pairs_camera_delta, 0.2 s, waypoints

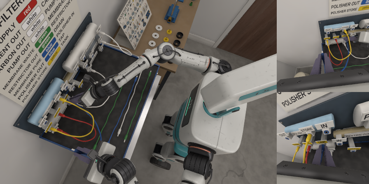R -335 45 906, -83 25 50, 26 -61 75, 12. L -235 239 720, -73 0 68, 35 -86 38, 12. Base. Camera 1030, 10 -37 -92

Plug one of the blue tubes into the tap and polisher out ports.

R: position x=-4 y=-1 z=+0 rotation rx=+0.0 ry=+0.3 rz=+0.9 grip=-12 | L: position x=-5 y=-1 z=+2 rotation rx=-0.1 ry=+0.3 rz=-0.1 grip=-12 | base forward=+1 left=+0 turn_left=-0.1
